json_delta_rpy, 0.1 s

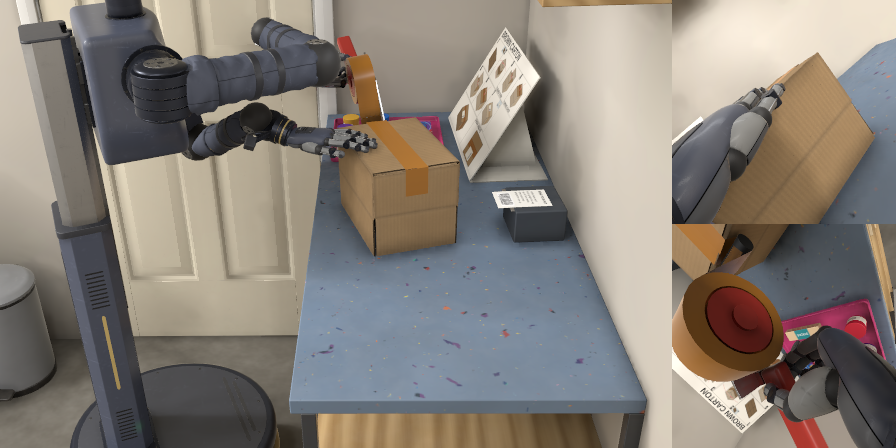R 573 104 271, 100 -6 2, 1 -20 -98, 14, tips 24 35 123, 19 67 127, 4 60 126, -12 57 120, -27 57 109. L 427 -164 128, 42 -36 -83, -63 55 -55, 29, tips 55 -104 74, 27 -143 97, 4 -153 102, -18 -145 98, -40 -123 85. Base. Camera -130 -1658 889, 30 82 -49, 93 -36 -4

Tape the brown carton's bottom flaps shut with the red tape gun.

{"right": {"position": {"x": -0.1, "y": -0.3, "z": -3.7}, "rotation": {"roll": -0.9, "pitch": 0.3, "yaw": 0.0}, "grip": 0.00}, "left": {"grip": 0.28, "ring": {"ring_x": 0.4, "ring_y": -1.4, "ring_z": -1.4}}}
